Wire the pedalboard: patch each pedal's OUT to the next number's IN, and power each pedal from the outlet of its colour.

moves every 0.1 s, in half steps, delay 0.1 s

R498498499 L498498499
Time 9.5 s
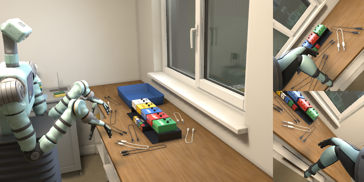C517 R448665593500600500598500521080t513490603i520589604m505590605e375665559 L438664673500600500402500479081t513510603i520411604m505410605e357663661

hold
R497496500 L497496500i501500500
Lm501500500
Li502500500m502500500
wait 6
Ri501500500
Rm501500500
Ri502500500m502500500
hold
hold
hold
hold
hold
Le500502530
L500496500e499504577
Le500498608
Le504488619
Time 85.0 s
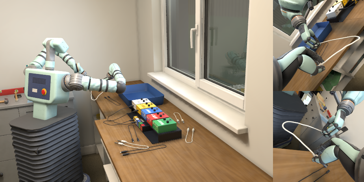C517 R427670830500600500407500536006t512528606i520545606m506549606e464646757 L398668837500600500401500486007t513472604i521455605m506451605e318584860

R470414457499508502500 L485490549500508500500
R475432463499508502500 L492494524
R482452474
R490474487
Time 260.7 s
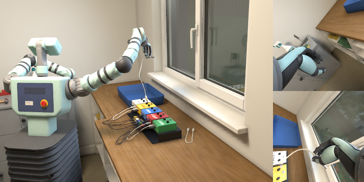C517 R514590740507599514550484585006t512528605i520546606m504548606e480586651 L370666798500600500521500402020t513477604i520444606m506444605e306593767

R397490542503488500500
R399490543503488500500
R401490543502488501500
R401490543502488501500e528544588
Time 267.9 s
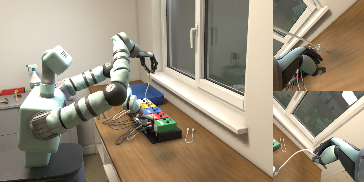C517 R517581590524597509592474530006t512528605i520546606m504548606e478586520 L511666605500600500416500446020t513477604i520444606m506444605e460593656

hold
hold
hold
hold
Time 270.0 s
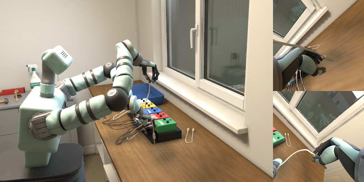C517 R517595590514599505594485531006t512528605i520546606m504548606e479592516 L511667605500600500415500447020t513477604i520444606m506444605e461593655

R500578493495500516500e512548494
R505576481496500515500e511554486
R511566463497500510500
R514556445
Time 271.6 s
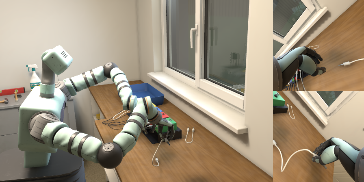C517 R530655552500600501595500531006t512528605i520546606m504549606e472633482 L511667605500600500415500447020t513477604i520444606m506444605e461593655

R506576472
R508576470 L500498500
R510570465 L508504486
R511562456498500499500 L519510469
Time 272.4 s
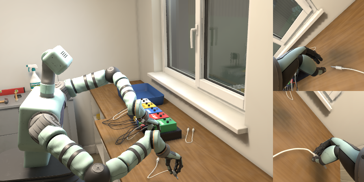C517 R537684530500600500595500531006t512528605i520546606m504549606e460646471 L519671593499600500416499447020t513477604i520444606m506444605e465601640

R518496438 L533538444
R513496454 L521544453
R507496478 L513540467
L506528479
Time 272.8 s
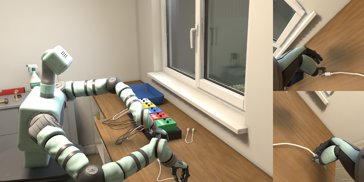C517 R541685518500600500595500532006t512528605i520546606m504549606e458644468 L526679582499600501416500446020t513477604i520444606m506444605e467610628

L502514491
hold
hold
hold
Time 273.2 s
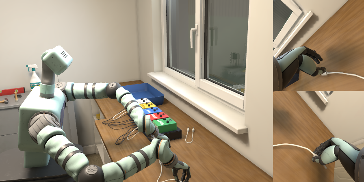C517 R541685518500600500595500531006t512528605i520546606m504549606e458644468 L527684579500600501415500447020t513477604i520444606m506444605e466614625

hold
hold
R498496503
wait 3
L494506508498512499500
L491518515498524499500
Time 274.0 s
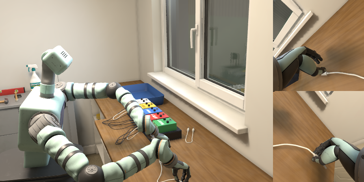C517 R541685518500600500595500531006t512528605i520546606m504549606e458644468 L527685580500600500414500450020t513477604i520444606m506444605e467614626

L490528523500536500500
L489534527500544500500
L486538527498546499500
R496496502 L488538526498544499500
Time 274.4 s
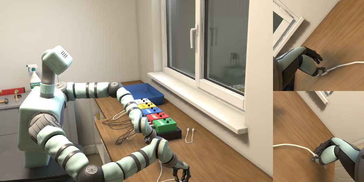C517 R541685518500600500595500531006t512528605i520546606m504549606e458644468 L526691584500600500403500474020t513477604i520444606m506444605e467616635

L492538517499530502500
L494538508499514502500e499524504
L496530502
L497518500
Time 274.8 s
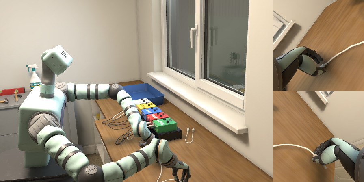C517 R541685518500600500595500531006t512528605i520546606m504549606e458644468 L524700587500600500400500493020t513477604i520444606m506444605e467621643

hold
L498500503
hold
hold
R499496502 Lt500497500i500503500m500503500
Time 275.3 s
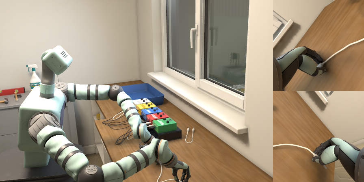C517 R541685518500600500595500531006t512528605i520546606m504549606e458644468 L524702587500600499400500493020t513477604i520444605m506444605e467623642

Lt500495500i500506500m500505500
hold
Lt500495500i500507500m500505500
Lt500496500i500507499m500505500
Lt500501500i499507500m499500500
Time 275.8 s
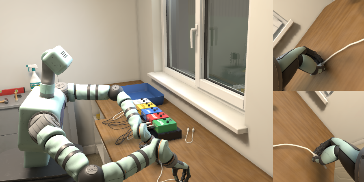C517 R541685518500600500595500531006t512528605i520546606m504549606e458644468 L524702587500600499400500493012t513473605i521449606m506449605e467623642

Li499507500
Lt500495499i499502499m500503499
Lt501486496i499504498m500507498
Lt502479493i498507496m500510496
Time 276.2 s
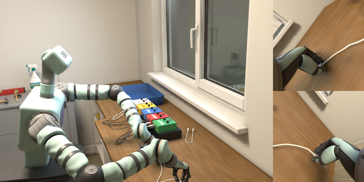C517 R541685518500600500595500531006t512528605i520546606m504549606e458644468 L524702587500600499400500493010t512474605i520454606m505449605e467622642

L496494502t502479492i498510495m499510495
L496474502
R497492500 L499450502i498509496
R497472500 L499424502
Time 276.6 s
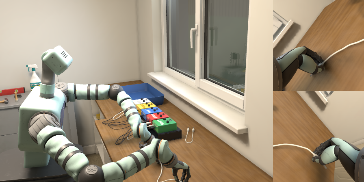C517 R541685518500600500595500531006t512528605i520546606m504549606e458644468 L524700587500600499400500493007t513471604i521454605m505450605e467621643

R495448504500498500500 L496404502500502500500
R487426513500492500500 L492396507500510500500
R478418526500482500500 L485400513500520500500e486436537
R460432545500464500500 L475424526500538500500
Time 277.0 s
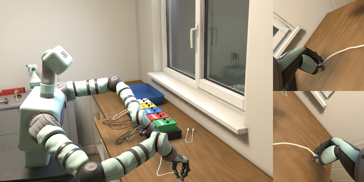C517 R540675519500600500594500534006t512528605i520546606m504549606e459640467 L524682587500600500400500496007t513471604i520454605m505450605e466609648

R444450563500450500500 L468450536500554500500
R437464572502444501500 L463470538500560500500
R437468575502440501500e513506515 L462480539500560500500
R435468574502440501500e519508522 L465486539500560500500
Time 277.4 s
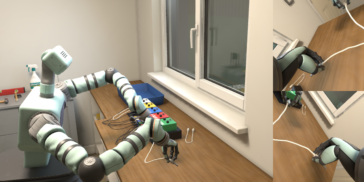C517 R529664531500600500578500563006t512528605i520546606m504549606e459635466 L518669594501600500405501531007t513471604i520454605m505450605e460602663

R437468572500442500500 L466486534500556500500
R435468574499440502500 L472488526499544502500
R434468573500440503500 L481492518499532502500
R435470574502440501500 L489496511500516500500
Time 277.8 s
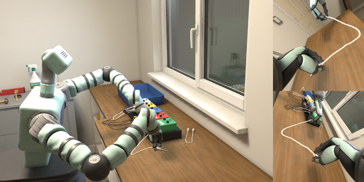C517 R516658547500600500543500590006t512528605i520546606m504549606e464635471 L511667601501600500425501566007t513471604i520454605m505450605e454603676

R437470572502442501500
R438470571502444501500
R442472566500448500500
R453476552500458500500
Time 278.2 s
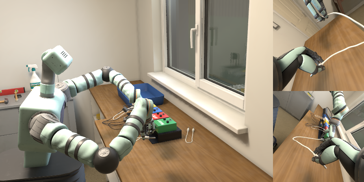C517 R502651562500600500500500600006t512528605i520546606m504549606e471634480 L510666602501600500430501571007t513471604i520454605m505450605e453603677

R468482536500470503500
R483490519500484503500
hold
hold
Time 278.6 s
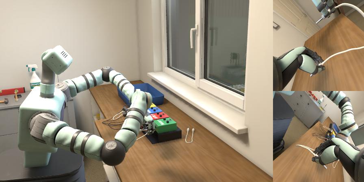C517 R495648571500600500477500597006t512528605i520546606m504549606e475632488 L510666602501600500429501571007t513471604i520454605m505450605e453603677

hold
hold
hold
R498498499
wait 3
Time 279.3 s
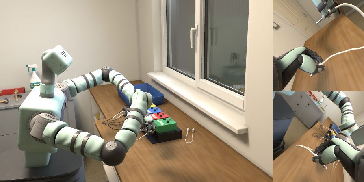C517 R495648570499600500477500597006t512528605i520546606m504549606e475632488 L510667602501600500429501571007t513471604i520454605m505450605e453603677

B500502500
B501509502
B501519505
B501528507
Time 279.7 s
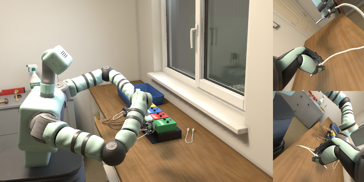C517 R495648574499600501476499597006t512528605i520546606m504548606e475632493 L509666606501600500429500570007t513471604i520454605m505450605e452603682

B502537510
R495496506 B503546512
B503553513
L499498502 B503558515
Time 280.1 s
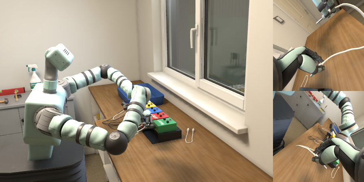C517 R493648594499600500473500596006t512528605i520546606m504548606e476632508 L507667627501600500427501568007t513471604i520454605m505450605e448603697

B503562516
B504565517
B504567518
B503567518
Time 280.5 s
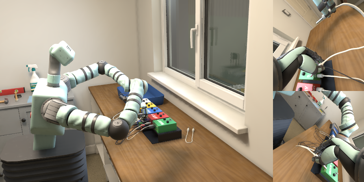C517 R489648633499600500468500595006t512528605i520546606m504548606e477632549 L501667666501600500423501564007t513471604i520454605m505450605e437603735

B503566517
B503563516
B503559515
B503553514
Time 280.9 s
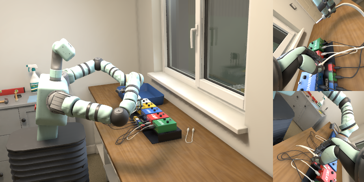C517 R484648663499600500464500593006t512528605i520546606m504549606e475632574 L494667696501600499420501561007t513471604i520454605m505450605e428603759

B503547512
B502538510
B502530508
B501521505
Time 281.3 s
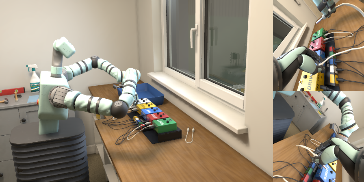C517 R479648686499600499460500592006t512528605i520546606m504549606e473632598 L488667720501600499418501558007t513471604i520454605m505450605e419603782

B501511503
hold
hold
hold
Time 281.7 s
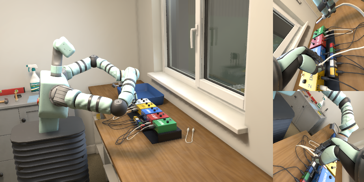C517 R478648691499600500460500591006t512528605i520546606m504549606e473632605 L486667724501600500418501557007t513471604i520454605m505450605e417603788

hold
hold
hold
hold
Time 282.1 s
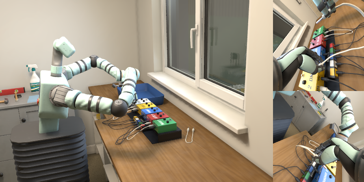C517 R478648690499600500460500591006t512528605i520546606m504549606e473632605 L487667724501600500418501557007t513471604i520454605m505450605e417603788

hold
R500514510 L491490505500514500500
R499534524 L482482514500530500500
R499552537500498497500 L473478522500542500500
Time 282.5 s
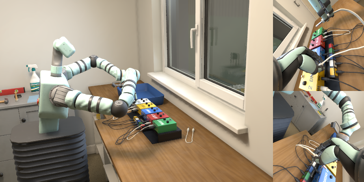C517 R478652693499600500459500591006t512528605i520546606m504549606e473635608 L485665725501600500425501566007t513471604i520454605m505450605e415604790

R500562546501498496500 L469474524500552500500
R502570550502498497500 L469470521500556500500
R505572549 L469470517500558500500
R506574548 L474470505500560500500
